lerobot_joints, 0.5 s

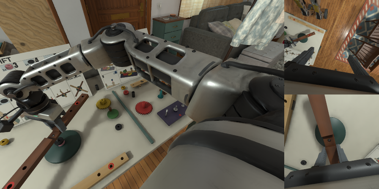R joints 92 6 -109 70 -80 74 -62, 495 -2 96, -1 0 -100, 84 54 -1, 31. L joints -4 143 20 67 139 -116 1, 340 406 546, 0 0 -100, 0 100 0, 110. Torso joints 424. Base. Head -45 44. Camera 98 -58 501, 51 -51 -69, -71 -71 0
{"right_j1.pos": 92.5, "right_j2.pos": 6.3, "right_j3.pos": -109.0, "right_j4.pos": 69.6, "right_j5.pos": -80.4, "right_j6.pos": 73.6, "right_j7.pos": -61.5, "right_grip.pos": 29, "left_j1.pos": -4.1, "left_j2.pos": 142.8, "left_j3.pos": 19.7, "left_j4.pos": 67.3, "left_j5.pos": 139.0, "left_j6.pos": -115.6, "left_j7.pos": 1.0, "left_grip.pos": 100, "t1.pos": 424.0, "forward.pos": 0.0, "left.pos": 0.0, "turn_left.pos": 0.0, "pan.pos": -44.9, "tilt.pos": 43.7}

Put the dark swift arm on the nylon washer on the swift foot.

{"right_j1.pos": 91.1, "right_j2.pos": 5.8, "right_j3.pos": -109.5, "right_j4.pos": 68.5, "right_j5.pos": -81.1, "right_j6.pos": 72.6, "right_j7.pos": -61.9, "right_grip.pos": 19, "left_j1.pos": -4.4, "left_j2.pos": 142.9, "left_j3.pos": 19.8, "left_j4.pos": 67.0, "left_j5.pos": 139.0, "left_j6.pos": -115.6, "left_j7.pos": 0.9, "left_grip.pos": 100, "t1.pos": 423.8, "forward.pos": 0.0, "left.pos": 0.0, "turn_left.pos": 0.0, "pan.pos": -44.8, "tilt.pos": 43.6}
